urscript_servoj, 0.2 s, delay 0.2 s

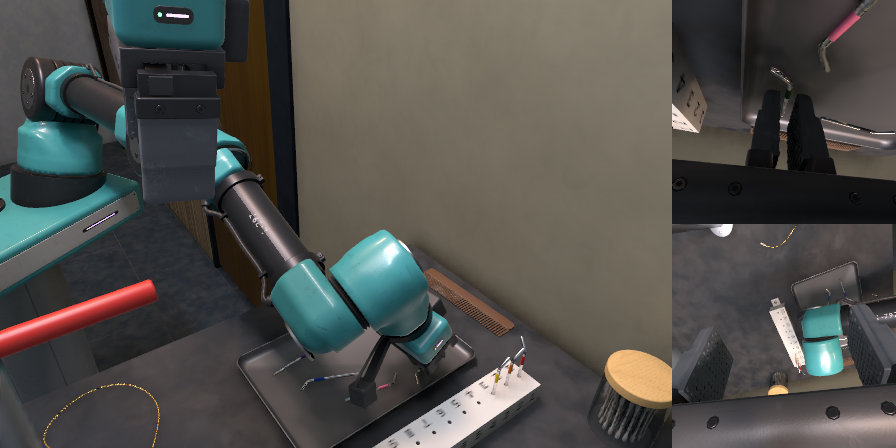R joints -16 52 33 -24 105 -40, 753 -216 400, -9 -10 -99, -79 62 1, 94. L joints -18 87 29 -49 73 103, 875 45 28, 21 41 -89, -92 39 -4, 10. Camera 992 -433 530, -40 75 -53, 88 47 0
servoj([-0.2716, 0.9147, 0.5828, -0.4252, 1.8408, -0.6936]) # right
rq_move(1) # right
servoj([-0.3213, 1.5203, 0.5082, -0.8572, 1.2743, 1.7967]) # left
rq_move(227) # left

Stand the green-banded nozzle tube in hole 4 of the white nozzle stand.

servoj([-0.3178, 1.5308, 0.4988, -0.8589, 1.2704, 1.7954]) # left
